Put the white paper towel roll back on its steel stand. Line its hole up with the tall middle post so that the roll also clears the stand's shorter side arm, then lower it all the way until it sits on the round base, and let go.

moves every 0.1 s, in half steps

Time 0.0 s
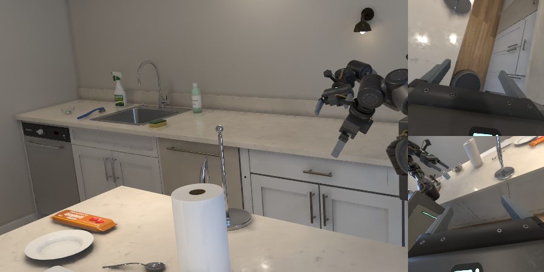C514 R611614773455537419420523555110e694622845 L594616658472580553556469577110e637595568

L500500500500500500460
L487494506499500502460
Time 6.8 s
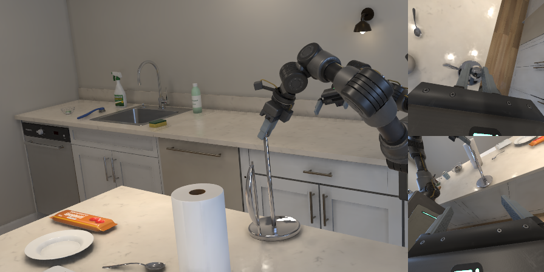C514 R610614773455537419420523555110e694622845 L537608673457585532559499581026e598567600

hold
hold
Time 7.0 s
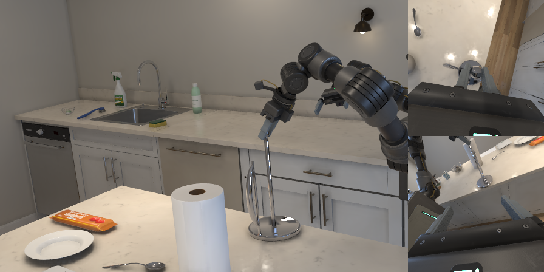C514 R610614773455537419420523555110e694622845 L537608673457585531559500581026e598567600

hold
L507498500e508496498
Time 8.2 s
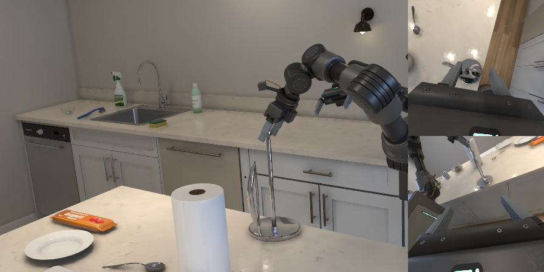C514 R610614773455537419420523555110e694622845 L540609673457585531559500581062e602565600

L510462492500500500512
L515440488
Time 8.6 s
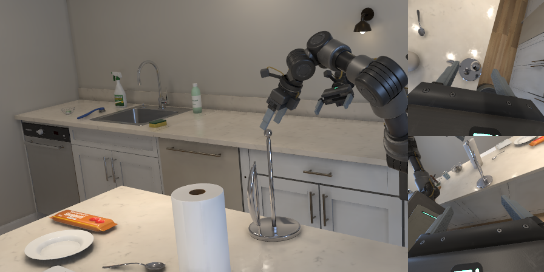C514 R610614773455537419420523555110e694622845 L542599671457585532559500581074e607561601

L475444442500490500500
L455456422500486500500
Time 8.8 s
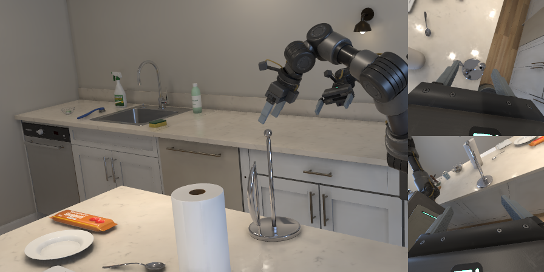C514 R611614773455537419420523555110e694622845 L539592664456585530556499583074e610559602

L448460410500486500500e527478513
L445462404499486502500e524476518
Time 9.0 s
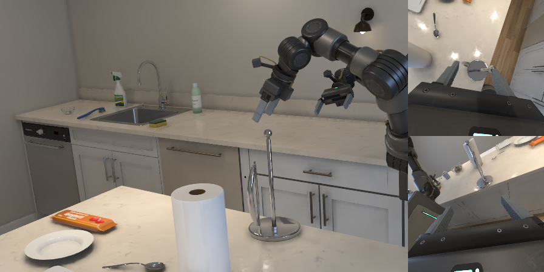C514 R610614773455537419420523555110e694622845 L534588655455585528552499586074e612557603

L447464400499484502500
L449470401499484502500
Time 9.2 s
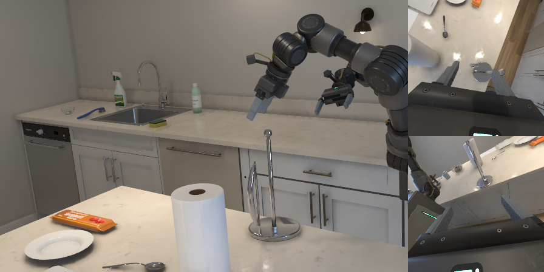C514 R611614773455537419420523555110e694622845 L530585647454585527549499587074e614555604

L446476399499484502500
L443484400499484502500
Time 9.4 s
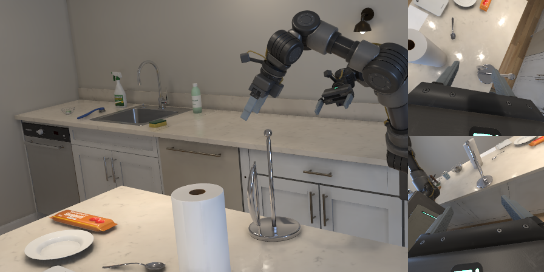C514 R611614773455537419420523555110e694622845 L525583638452584524544499590074e613554607

L444488398499484502500
L445492396499484502500
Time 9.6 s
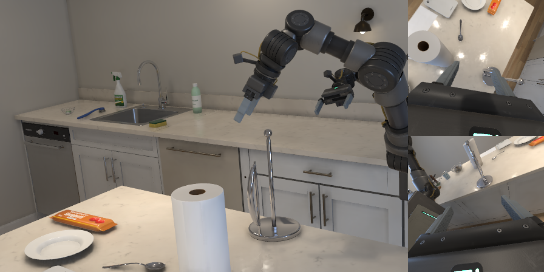C514 R610614773455537419420523555110e694622845 L518581625450584521538499592074e611553609

L445498396499484502500
L444506398498484499500
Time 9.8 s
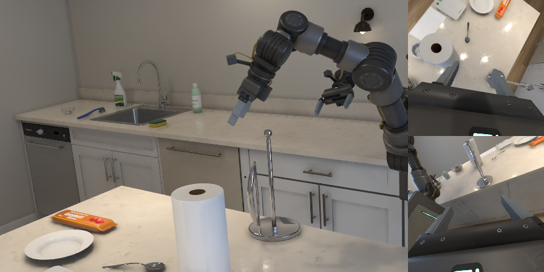C514 R611614773455537419420523555110e694622845 L513581615449584519533499594074e606553613

L442512397498484499500
L441518399499484502500
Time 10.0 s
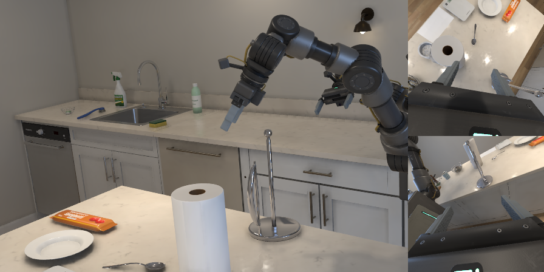C514 R611614773455537419420523555110e694622845 L509582608449584517530499595074e600554617

L441526399499482502500
L444536401499482502500
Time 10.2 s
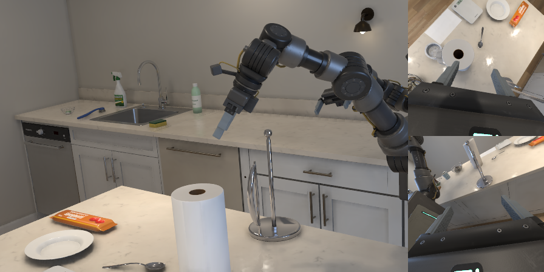C514 R610614773455537419420523555110e694622845 L502585595448584513523499597074e592558618

L446546406499482502500e422568496
L446558414499480502500
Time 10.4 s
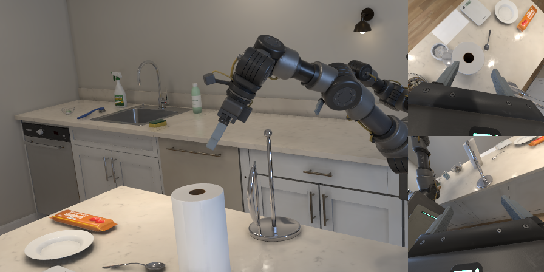C514 R611614773455537419420523555110e694622846 L497589586447584510517499599074e584565618

L447568424500480500500
L451580438500482500500
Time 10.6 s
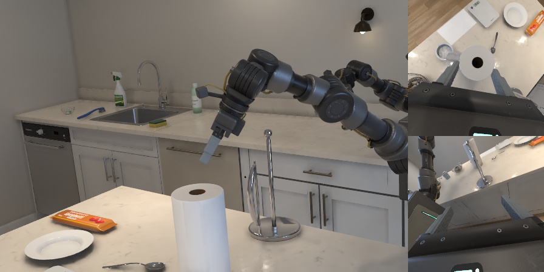C514 R610614773455537419420523555110e694622845 L492596579446584506510499599074e578572617

L461584454499486502500
L471574475
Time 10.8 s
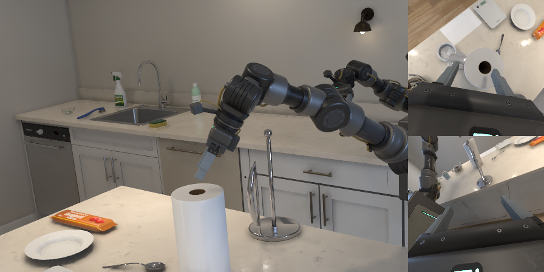C514 R610614773455537419420523555110e694622845 L488605575446584504506500600074e575577614

L481560488e490528486
L489532498e492516495
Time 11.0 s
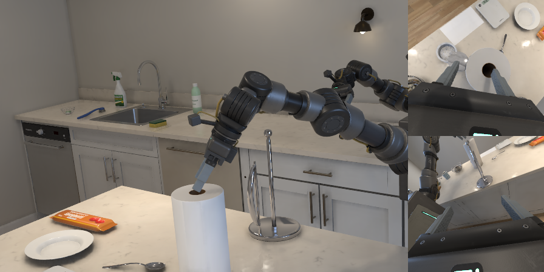C514 R611614773455537419420523555110e694622845 L487610574446584504506500600074e574580613

Le497506498
hold
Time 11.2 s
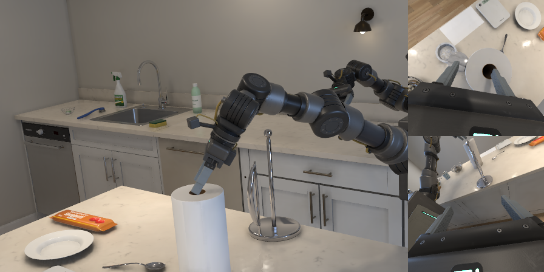C514 R610614773455537419420523555110e694622845 L486611574445584503506500600074e574581613

L503500499
hold
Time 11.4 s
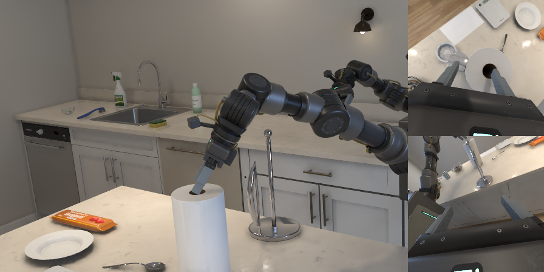C514 R610614773455537419420523555110e694622845 L486610574445584503506500600074e574581612

L498508499
L496520500
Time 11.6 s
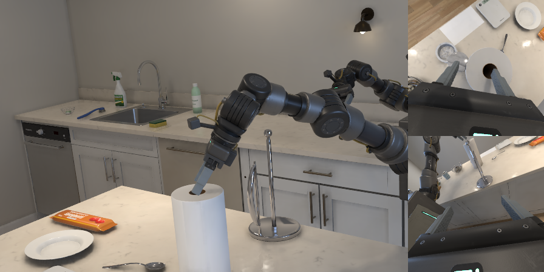C514 R611614773455537419420523555110e694622845 L486611574445584503506500600074e574581612

L493534500
L491542499
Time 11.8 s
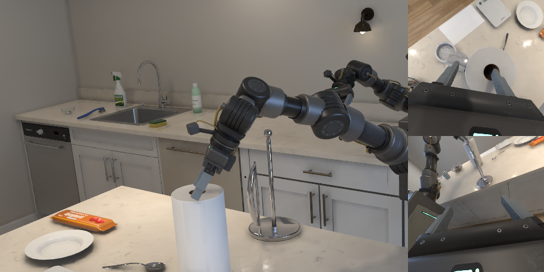C514 R610614773455537419420523555110e694622845 L485615574445584503506500600074e574581611

L491540499
L493532500
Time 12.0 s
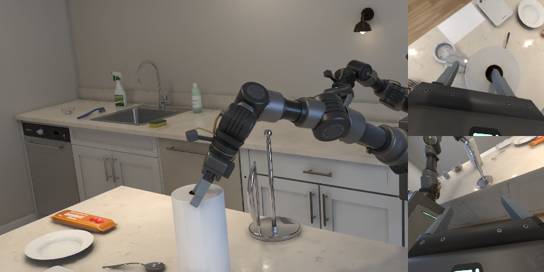C514 R610614773455537419420523555110e694622845 L484619574445584503506500600074e575583610

L496520502
L499508502
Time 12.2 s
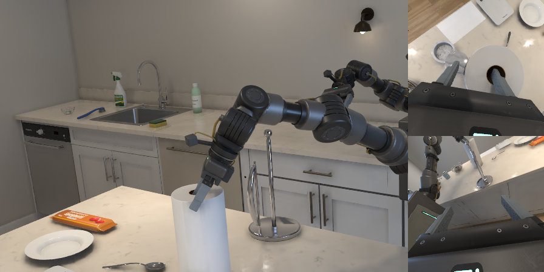C514 R610614773455537419420523555110e694622845 L484621574445584503506500600074e575583608

hold
hold
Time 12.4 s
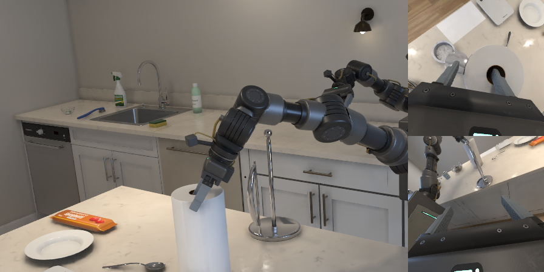C514 R610614773455537419420523555110e694622845 L484621574445584503506500600074e575583608

L500500500501500498460
L500500500501500498460
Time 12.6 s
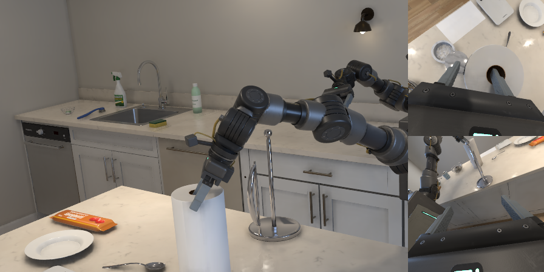C514 R611614773455537419420523555110e694622845 L484621574446584504506500600070e575583609

L500500500500500500460
L500498500499500502460
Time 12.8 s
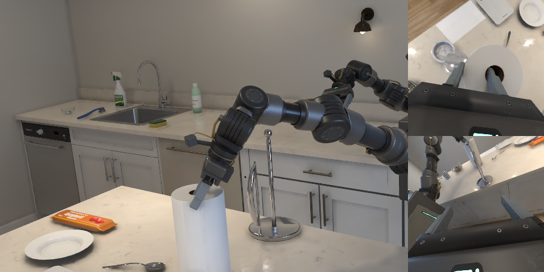C514 R610614773455537419420523555110e694622845 L484621574446584504506499600052e574584609

L501498498500500500490
L501500498500500500490
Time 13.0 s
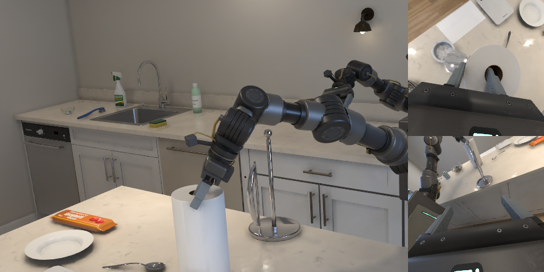C514 R611614773455537419420523555110e694622845 L484621574446584504506500600049e574584609

L500500500500500500490
L499500502500500500490
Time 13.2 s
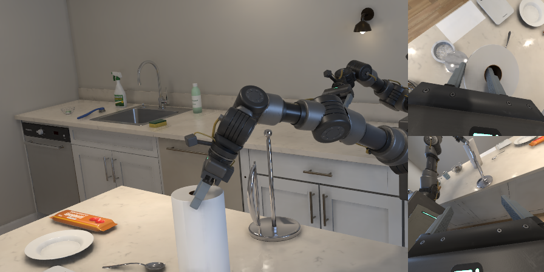C514 R610614773455537419420523555110e694622845 L484621574446584504506500600047e574583609

L500500500500500500490
L500500500500500500490
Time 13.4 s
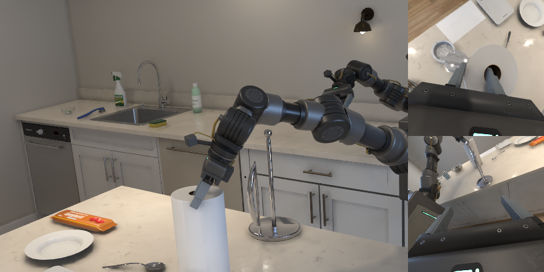C514 R610614773455537419420523555110e694622845 L484621574446584504506499600046e574584609

L500500500499500502490
L500500500499500502490
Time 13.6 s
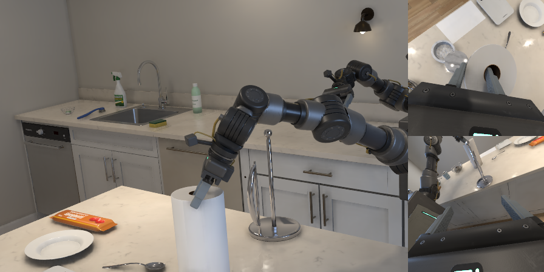C514 R611614773455537419420523555110e694622845 L484621574446584504506499600044e574583609

hold
hold
L498502499
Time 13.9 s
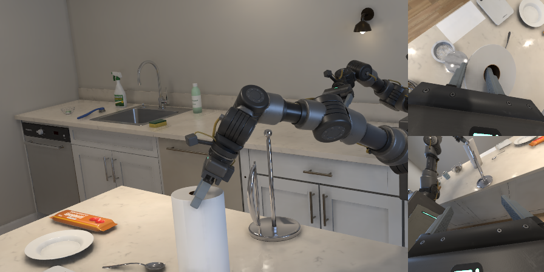C514 R611614773455537419420523555110e694622845 L484621574446584503506500600044e575583609

hold
hold
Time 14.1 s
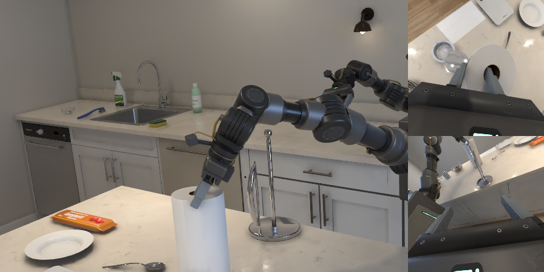C514 R611614773455537419420523555110e694622845 L484621574446584503506500600043e575583609

hold
hold
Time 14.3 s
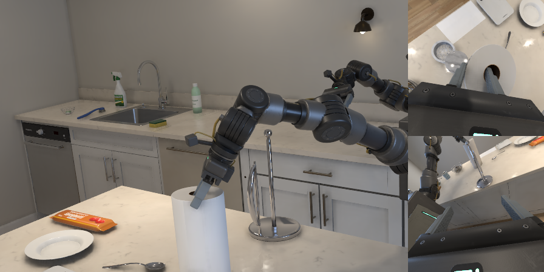C514 R611614773455537419420523555110e694622845 L484621574446584503506500600043e575583609

R500494500 L498494499
R500482500e500482500 L500482500e496486502
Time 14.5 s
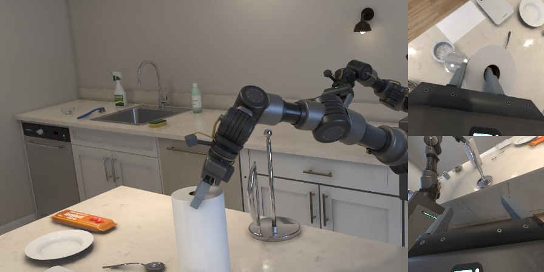C514 R610613773455537419420523555110e694622845 L484621574446584503506500600043e574583609

R500470500e500468500 L500468500e497470501
R502458501e500456500 L502454501e500456500
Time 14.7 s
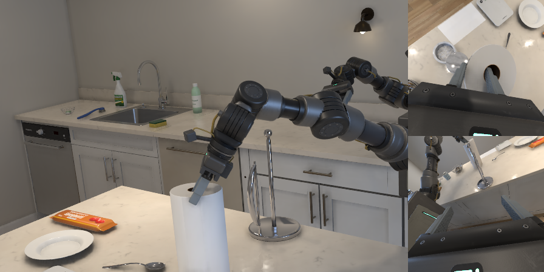C514 R610611773455537419420523555110e694619845 L483618574446584503506500600043e574581609

R504450500e500452500 L503444502e497454505
R502440501e498446499 L503436502e497450508
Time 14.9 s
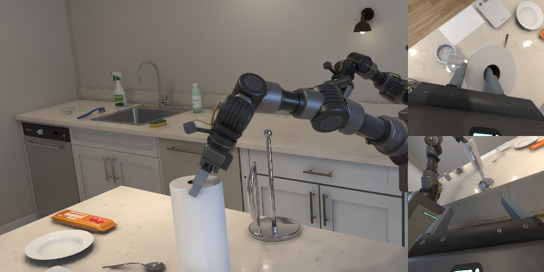C514 R611604773455537419420523555110e694614845 L484612574446584503506500600043e574576609

R500446500e498450499 L500442500e498452506
R500452500e498454499 L500450500e499454502
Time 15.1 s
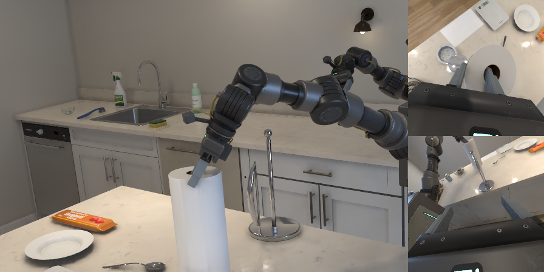C514 R610600773455537419420523555110e694609845 L484607574446584503506500600043e574571610

R502456501e500456500 L500452500e500454500
R502454501e500454500 L502450501e500452500
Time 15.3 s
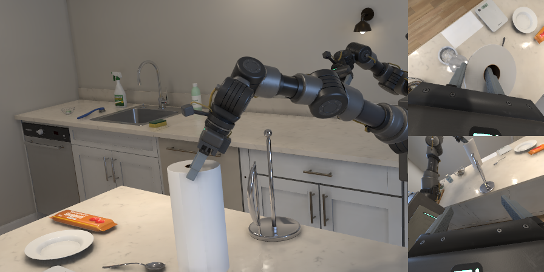C514 R610595773455537419420523555110e694604845 L483602574446584503506500600043e574567610

R503454502e502454501 L504450500e501452498
R502454501e500452500 L502450501e501452498
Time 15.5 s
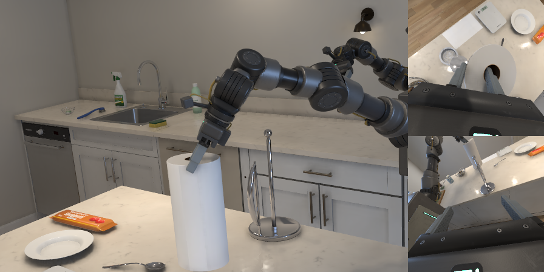C514 R610591773455537419420523555110e694600845 L484598574446584503506500600043e574562610

R502452501e500452500 L502452501e501452498
R500450500e500452500 L502450501e500452500
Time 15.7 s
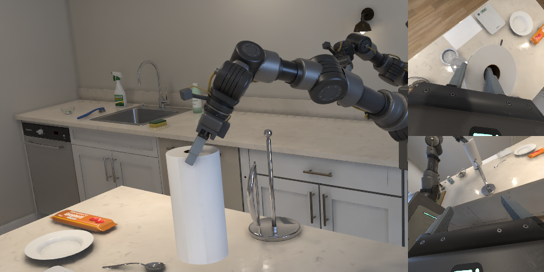C514 R610585773455537419420523555110e694595845 L484592574446584503506500600043e574557610

R502454501e500454500 L502452501e500454500
R502454501e500454500 L502450501e500454500
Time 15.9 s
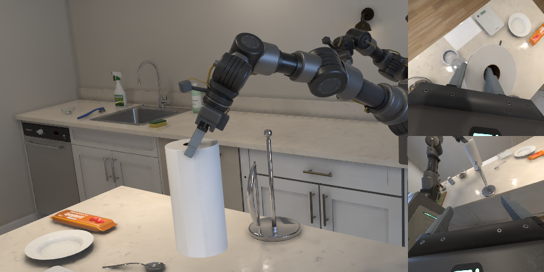C514 R610582773455537419420523555110e694590845 L484589574446584503506500600043e574553610

R502456501e500456500 L502454501e501454498
R502454501e500454500 L502452501e501454498
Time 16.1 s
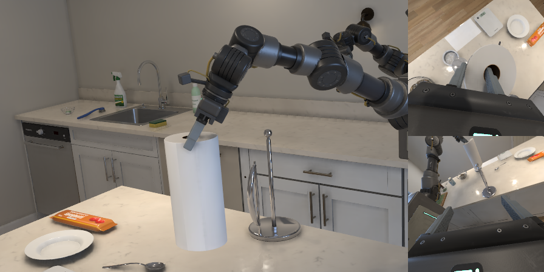C514 R610576773455537419420523555110e694586845 L484583574446584503506500600043e574548610

R502456501e500454500 L503452499e501454498
R502462501e502460501 L503458499e502456497
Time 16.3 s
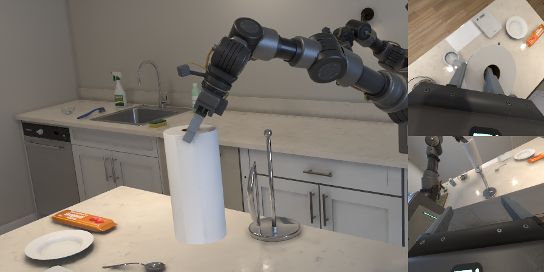C514 R610573773455537419420523555110e694581845 L484580574446584503506500600043e574544610

R503472499e502468501 L502470501e504462493
R502484501 L502482501e503476495
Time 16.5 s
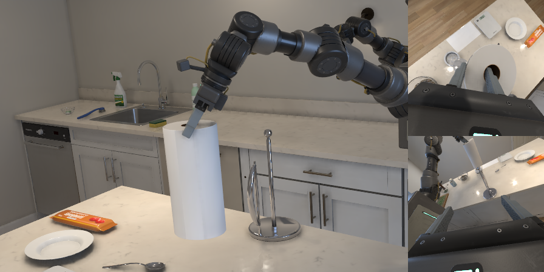C514 R610569773455537419420523555110e694578845 L484576574446584503506500600043e574540609

hold
hold
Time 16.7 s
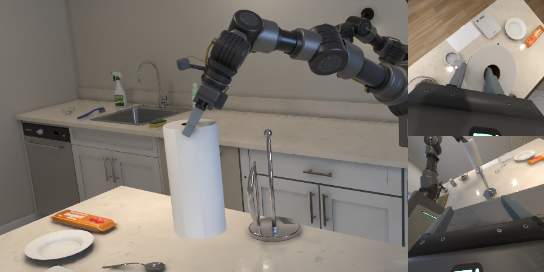C514 R610569773455537419420523555110e694577846 L484576574446584503506500600043e574539609

R500498500 L501498503
hold
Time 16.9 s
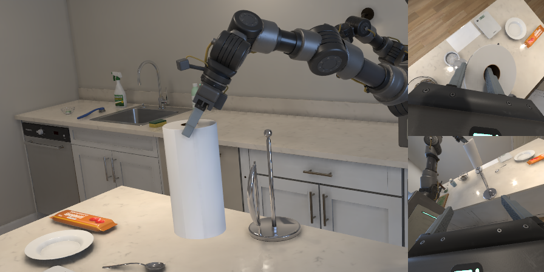C514 R610569773455537419420523555110e694577845 L483576574446584503506500600043e574539609

L503496502
R503498499500500500470 L506490502
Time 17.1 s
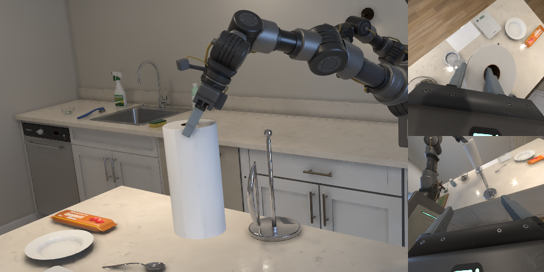C514 R610569773455537419420523555110e694577845 L484576574446584503506500600043e574539609

L515472507
L524452515502502501500
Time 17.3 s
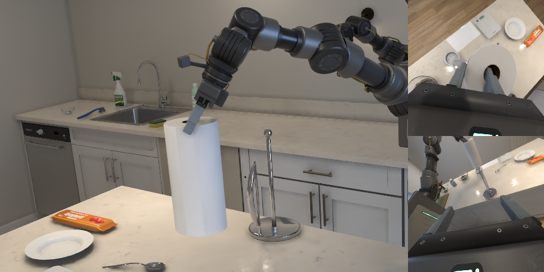C514 R610569773455537419420523555099e694577845 L485573575446584503506500600043e575538609

L534434529502504501500
R501502498 L545424541502506501500
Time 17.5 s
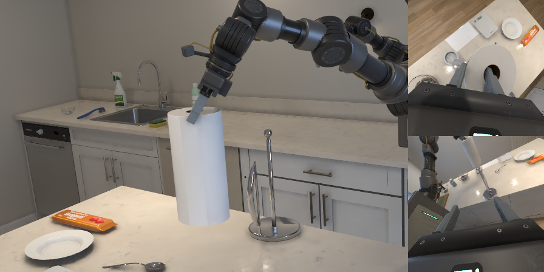C514 R610569773455537419420524555080e694577845 L488567578446584504507500600043e578533609

R491508480500502504500 L556416550501508503500
R479518458498502506500 L564416560501512506500
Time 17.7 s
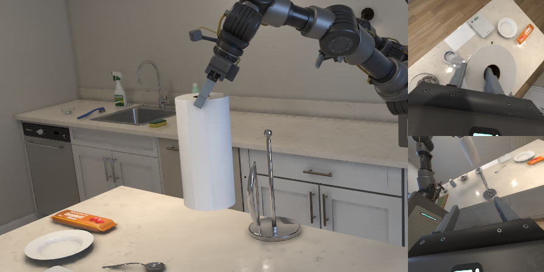C514 R609570772455537419420523555080e693578845 L492561581445583505509500600043e583527609

R469526437497504508500 L570418566503514507500
R460530425497506508500 L571426567505514508500
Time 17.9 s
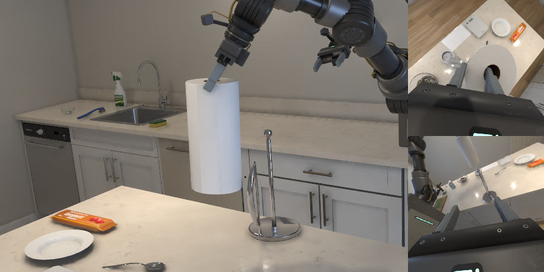C514 R605573764452535419420521556080e689581844 L500551589443582509515500599043e592522606

R454536416498506511500 L572432569505514508500
R452540411497506512500 L572436577504516509500e594468467
